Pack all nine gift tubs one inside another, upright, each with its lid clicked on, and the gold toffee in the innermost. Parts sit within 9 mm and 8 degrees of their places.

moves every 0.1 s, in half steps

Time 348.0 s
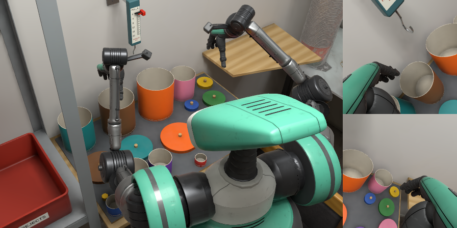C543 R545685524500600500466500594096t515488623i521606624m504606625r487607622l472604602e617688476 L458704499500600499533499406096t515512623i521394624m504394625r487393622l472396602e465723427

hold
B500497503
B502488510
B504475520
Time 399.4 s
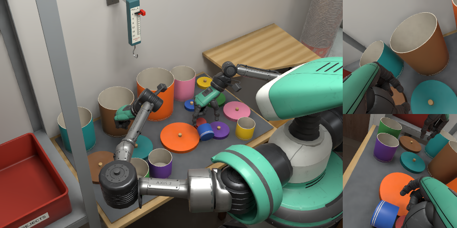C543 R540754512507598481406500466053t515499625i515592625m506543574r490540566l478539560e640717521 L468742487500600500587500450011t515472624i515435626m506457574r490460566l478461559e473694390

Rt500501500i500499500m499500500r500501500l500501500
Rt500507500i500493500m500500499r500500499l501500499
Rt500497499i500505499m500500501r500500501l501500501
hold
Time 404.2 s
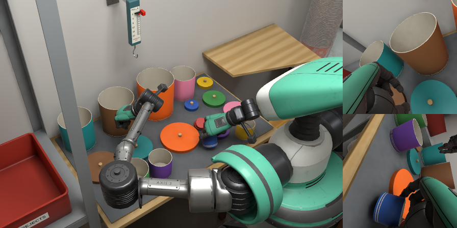C543 R544764500484587546405499468034t514513624i515579625m506545563r490542556l478542551e653723516 L468742487500600500587500450011t515472624i515435626m506457574r490460566l478461559e473694390

R506516481526500508500
R505514485521500505500
R505512490517500505500
hold
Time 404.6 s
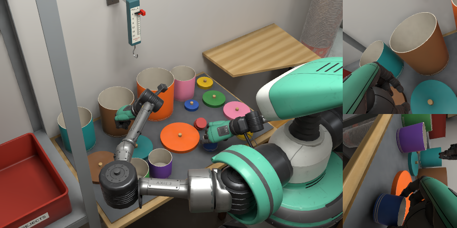C543 R545765497479579558406499467034t515513624i515579626m506545563r490542556l478542551e654727513 L468742487500600500587500450011t515472624i515435626m506457574r490460566l478461559e473694390

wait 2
Rt501510499i501490499r500501499
Rt500504500i500496500
Rt500499500i500501500r500499500
Ri500501500r500499501
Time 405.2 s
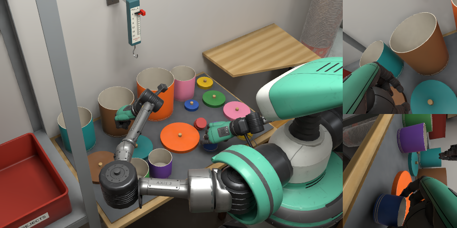C543 R545765497479579558406499467036t515511624i515580626m506545563r490543556l478542551e654727513 L468742487500600500587500450011t515472624i515435626m506457574r490460566l478461559e473694390

R501504502t500499500i500502500
Rt500498500i500502500
Rt500496500i500505500m500500501
Rt500494500i500507500m500499505r500499504l500500503
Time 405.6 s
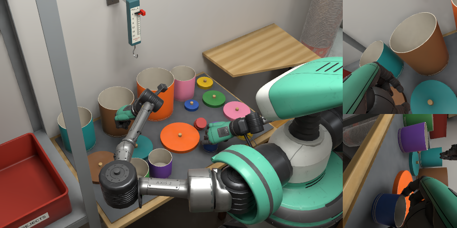C543 R545766497480579558405500467040t514509624i515583626m506545563r490542557l478542551e654727513 L468742487500600500587500450011t515472624i515435626m506457574r490460566l478461559e473694390

Rt500496500i500505500m500500506l501498505
Rm500500506r500499507l501497504
Rt501500500m500500506l501498504
R500488500m500499505r500500504l500500503
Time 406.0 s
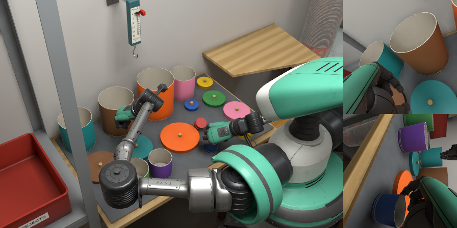C543 R545766497480579558405500467046t515505624i515588626m506544570r490540563l479539556e654727513 L468742487500600500587500450011t515472624i515435626m506457574r490460566l478461559e473694390

R500476500l500500503
R499470503495502498500m500500502r500500502
R498474505488502496500
R496476512478500493500e495472517
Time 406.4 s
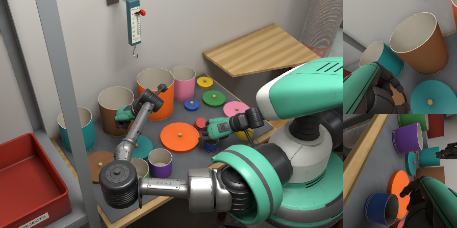C543 R545761497481581555405500468045t515505624i515588626m506543574r490540566l479539559e653725514 L468742487500600500587500450011t515472624i515435626m506457574r490460566l478461559e473694390

R495480521471500489500l500500501e496466518
R490480531468502488500
R489482536466502489500
R487486541464502489500
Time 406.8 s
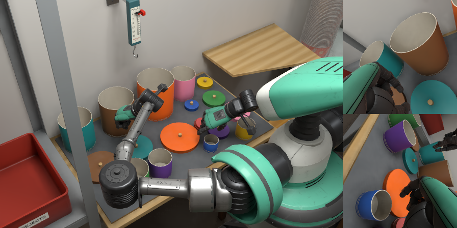C543 R543757502489593536405501469045t515505624i515588626m506544574r490540566l478539560e652719518 L468742487500600500587500450011t515472624i515435626m506457574r490460566l478461559e473694390

R484488546464502489500
R483492548466500489500
R486494550466500489500
R486498550466502489500
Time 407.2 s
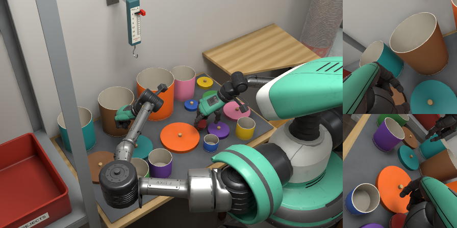C543 R540756512497599512405500469045t515505624i515588626m506544574r490540566l478539560e648717520 L468742487500600500587500450011t515472624i515435626m506457574r490460566l478461559e473694390

R484500546464502489500t500501500
R486502543465502491500t500504500i501496500
R489506540467502490500
R490510533469502490500t500504500i500496500
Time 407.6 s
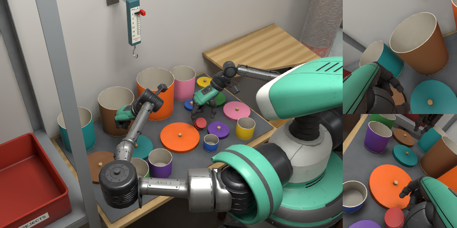C543 R538756520504599487405500470041t515508624i515585626m506544574r490540566l478539560e640718520 L468742487500600500587500450011t515472624i515435626m506457574r490460566l478461559e473694390

R493510524469500490500t500504500i500496500
R495508515474500492500t500502500i500497500
R496506508481500494500t500499500i500499500
R499504503t500501500i500499500
